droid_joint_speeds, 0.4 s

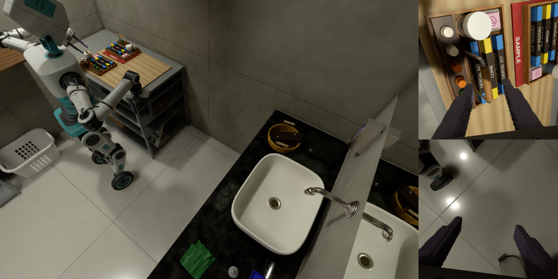R joints 76 105 -62 121 -79 100 -29, 278 -470 1033, 0 0 -100, 74 -67 0, 87. L joints 83 122 -82 125 -79 60 99, 331 483 1009, 49 -13 -86, 87 15 47, 48. Torso joints 388. Base. Camera -82 -1413 2007, 42 42 -80, 72 -69 1

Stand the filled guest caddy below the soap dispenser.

[0.00, 0.00, 0.00, 0.00, 0.00, 0.00, 0.00, 0.32, -0.01, -0.01, -0.03, 0.00, -0.02, -0.04, 0.00, 0.62, 0.000, 0.000, 0.000, 0.000]
